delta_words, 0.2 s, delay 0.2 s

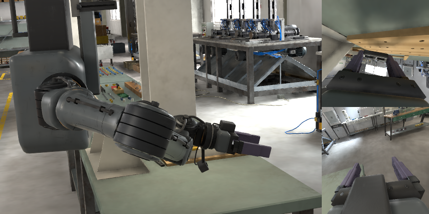R 236 362 1200, 96 26 6, 7 0 -100, 94. L -239 510 2162, 78 58 -24, 29 1 96, 67. Base. Camera 575, -1 20 98, 100 6 0

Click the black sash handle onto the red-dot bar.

R right 0 L right 1 up 17 near 1 tipaway 0 close 10 B500500500
